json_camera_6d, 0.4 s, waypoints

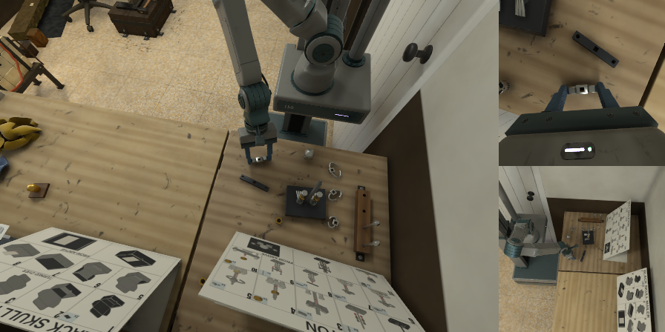R 33 -26 762, 9 70 71, -98 19 -6, 58. Base. Camera 1526, -2 -42 -91
{"arm": {"position": [0.033, -0.026, 0.762], "rotation": [0.178, 0.692, -0.700, -0.980, 0.188, -0.063], "gripper": 0.058}, "base": [0.000, 0.000, 0.000]}

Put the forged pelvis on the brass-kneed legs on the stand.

{"arm": {"position": [0.039, -0.034, 0.726], "rotation": [0.159, 0.696, -0.701, -0.984, 0.171, -0.054], "gripper": 0.048}, "base": [0.000, 0.000, 0.000]}
